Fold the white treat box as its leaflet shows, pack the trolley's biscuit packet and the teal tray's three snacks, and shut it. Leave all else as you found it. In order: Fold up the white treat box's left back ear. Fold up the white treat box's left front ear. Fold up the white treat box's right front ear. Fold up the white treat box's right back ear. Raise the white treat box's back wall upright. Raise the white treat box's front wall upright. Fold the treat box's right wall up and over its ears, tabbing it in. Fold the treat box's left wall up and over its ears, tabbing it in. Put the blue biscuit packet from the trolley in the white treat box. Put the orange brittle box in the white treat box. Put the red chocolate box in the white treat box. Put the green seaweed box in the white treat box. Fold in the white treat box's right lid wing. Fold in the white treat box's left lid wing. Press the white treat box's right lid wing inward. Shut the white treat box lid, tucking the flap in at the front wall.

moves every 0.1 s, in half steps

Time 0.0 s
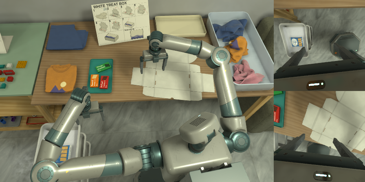C558 R529763451500600500598500518128e611708430 L440772368500600500598500519128e414717288

R501498499 L501498499
R503494497 L501494499
R503482497e496488501 L501482499e500486503
R503466497e497470500 L503466497e500468503
R501448499e497454500 L503448497e500452503
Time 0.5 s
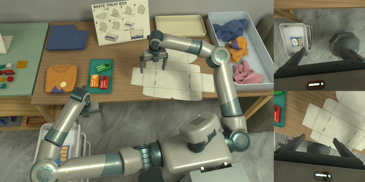C558 R529761451500600500598500518128e611706430 L440770368500600500598500519128e414715288

R501434499e496442499 L503434497e501438501
R501428499e494438497 L501428499e503434503
R501430499e496440499 L501430499e503436503
R504438499e496444499 L501436499e500440503
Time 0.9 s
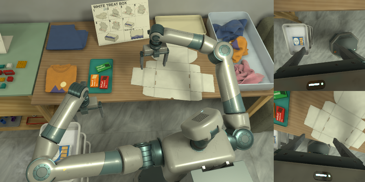C558 R529751451500600500598500518128e611697430 L440759368500600500598500519128e415705288

R503442500e496446501 L501442499e500444503
R503442500e496446501 L501442499e500444503
R501442499e496446501 L503442497e499444504
R503442497e496444501 L504440499e497444503
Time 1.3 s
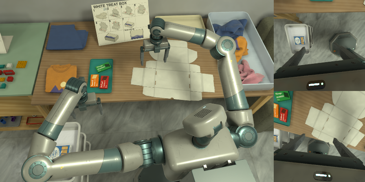C558 R529742451500600500598500518128e611688430 L440750368500600500598500519128e415696288

R503442497e496444501 L504442499e497444503
R503448497e497446503 L501448499e496448504
R503462497e499458504 L501462499e496460504
hold
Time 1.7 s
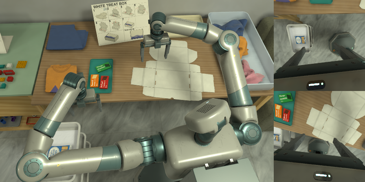C558 R529734451500600500598500518128e611679430 L440742368500600500598500519128e415688288

hold
hold
hold
hold
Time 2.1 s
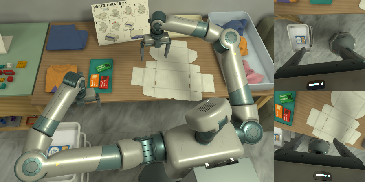C558 R529733451500600500598500518128e611678430 L440742368500600500598500519128e414687289

L503496497 B500504492
B501512477
B502522459
B503530445
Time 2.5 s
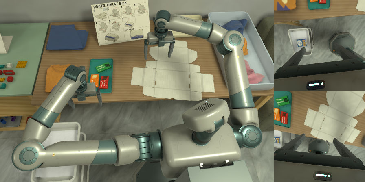C558 R535733454500600500599500510128e614678427 L440741379500600500599500510128e409687298

B503535437
B504535436
B503532442
B502525453
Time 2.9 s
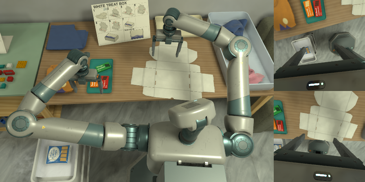C558 R547733458500600500600500493128e620678417 L440742401500600499600500493128e396686327

R506496497 B501516470
B501506488
hold
hold
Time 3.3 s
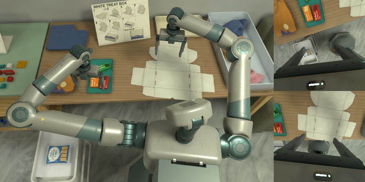C558 R550732458500600500599500489128e623678414 L441741405500600500599500489128e393686336

hold
hold
hold
hold
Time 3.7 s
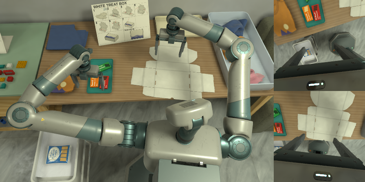C558 R550733458500600500599500489128e622678414 L441741405500600500599500489128e393687336

hold
R517512497500500500460 L503498497500496494460
R533530499500500500460 L506502497500492486460
R557558501500500500460 L508504500500486475460
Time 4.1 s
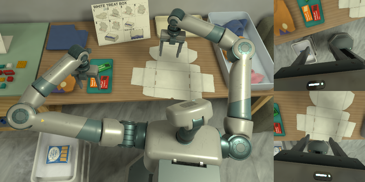C558 R553735458500600500599500489088e624678414 L441742405504600500600496492088e392688336

R575578502500500500460 L513506502499482465460
R589594502500500500460 L517506506496480459460
R598600502500500500460e592552499 L523506512496478456460
R600604502500500500460 L527504519495480455460
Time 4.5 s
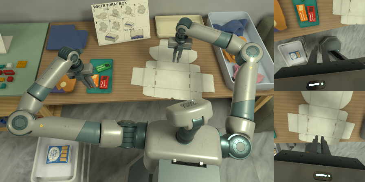C558 R566750459500600500599500489000e637686415 L444743406526596500596474503003e389697333

R602604501500500500487 L532500524493482453483
R599606501 L538496533492484452500
R593610501 L545492543491486450500
R583616502 L555484553489490452500
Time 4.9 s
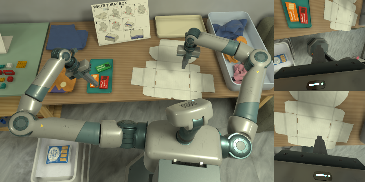C558 R581767459500600500599500489000e651695414 L450743412551586499586450513000e388702333

R571620501e555568493 L564480560489494455500
R551614500e541564496 L567484563492498466500
R534602497e527554499 L569494561493504479500e509652640
R521590499e514550503 L567502557494508489500e527654656
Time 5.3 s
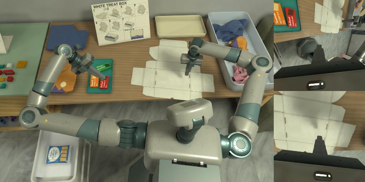C558 R589785460500600500599500489000e659705413 L460741422565576495575436516000e387719348

R514580497e507544504 L579510563496512499500e551642677
R510572499e503542506 L593516572497516506500e573622689
R506554497501500501500e501532504 L607516577498520513500e592584696
L617514579498520518500e596536681
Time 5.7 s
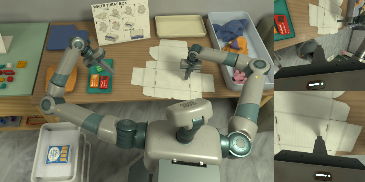C558 R590796460500600500599500489000e660712414 L473744433563577487578438511000e396739376

L620510576501520524500e595486662
L620506573504520530500e592450642
L615502572508520537500e595424631
L611500573512518541500e599404621
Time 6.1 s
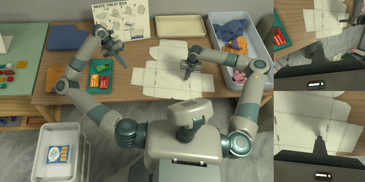C558 R590796460500600500599500489000e660712414 L492745445548586482588452500000e411735400

Re496502501 L601510580514514543500e601396606
L590524591515512541500e601396591
R501498499 L573544603515508535500e591418573
Re499508501 L556560611515508527500e587448563
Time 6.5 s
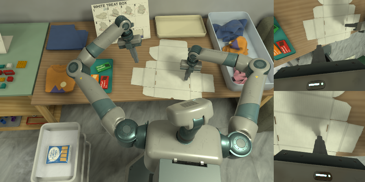C558 R590797460500600500599500489000e660712414 L506749459527595485596472491000e427719416

L543576612514506523500
L534586615513504519500
L533590613511504517500
L531594612513504516500
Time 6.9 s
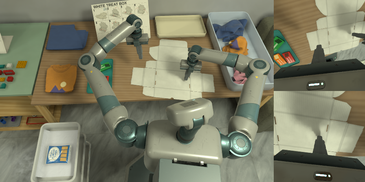C558 R590797460500600500599500489000e660713414 L512762477516598490598483487000e441717425

L527604602513504516500
L523614592513504516500
L516628571511504517500e563544527
L509636552511504517500
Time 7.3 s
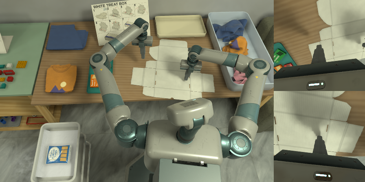C558 R590797460500600500599500489000e660713414 L516779492507600495598492484000e454723431

L504626533513504516500
L498606518510504513500
L497572506
L497540500
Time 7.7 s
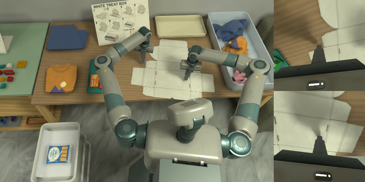C558 R590797460500600500599500489000e660713414 L516795495500600499598500482000e458729433

hold
hold
L499500499
hold
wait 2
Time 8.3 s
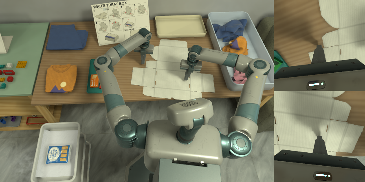C558 R590797460500600500599500489000e660713414 L516797495500600500598500482000e458731433

R500498497
R500496497 L500496497
hold
hold
L500496497
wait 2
R501508499 L501504499
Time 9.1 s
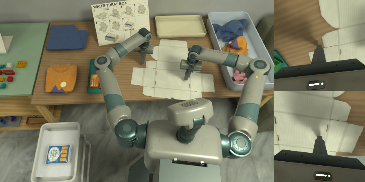C558 R590796460500600500599500489000e660712413 L516796495500600500598500482000e458731433

R501520499 L501512499501498501500
R500530500 L503518500
R500536500 L503518500
R499536501 L503512500
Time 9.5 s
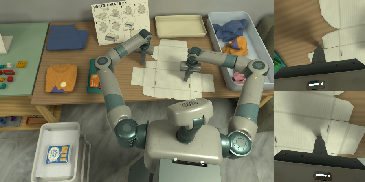C558 R590801460500600500599500489000e660715414 L516799495499600500598501483000e458732433

R501534501499500499500
R501522501
hold
L500502500
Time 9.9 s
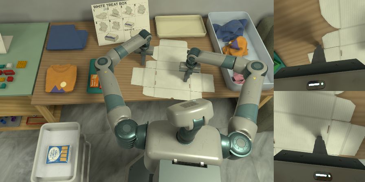C558 R590803460500600500599500489000e659717415 L516799495499600500598501483000e458732433

hold
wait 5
L501500501
hold
hold
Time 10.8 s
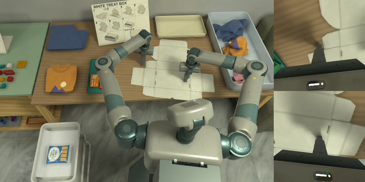C558 R590803460500600500599500489000e659717415 L516800495499600500598501483000e459733433

hold
L503506500
L504514499
L507522499500500497500
L507524499
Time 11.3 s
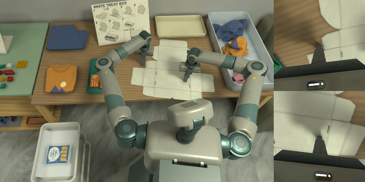C558 R590803460500600500599500489000e659717415 L517802495500600500598500483000e459734433

L508516500
L511508500500500500500
L513502499
L516502499
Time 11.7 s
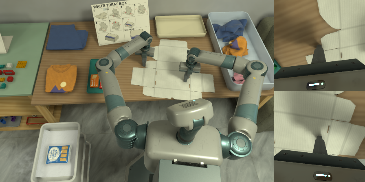C558 R590803460500600500599499489000e659717415 L518804495500600500598500483000e460735433

hold
hold
L506500500507500499500
L506496500514500497500
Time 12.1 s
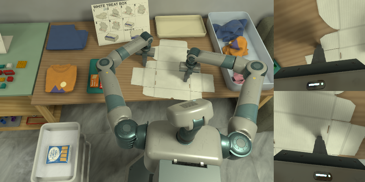C558 R590803460501600500599499489000e659717415 L519804495500600501599501483000e460735433

L506494500526500495500
L504490499534500492500
L506486497540500486500e424506468
L506486497540498481500e424510465
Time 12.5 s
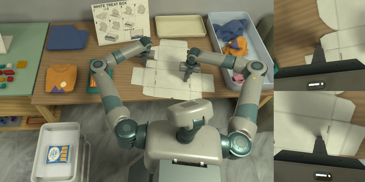C558 R590803460501600500599499489000e659717415 L519802495504598520599500483000e452736430

L507486496531496472500e423514461
L510486496522494465500
L510484496512494458500
L511484494503494455500
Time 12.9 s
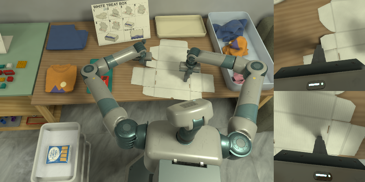C558 R590803460501600500599499489000e659717415 L520801495520593532598484486000e440738424

L513484496496494453500
L514486494493494453500
L517486495491496453500
L521484496489500457500
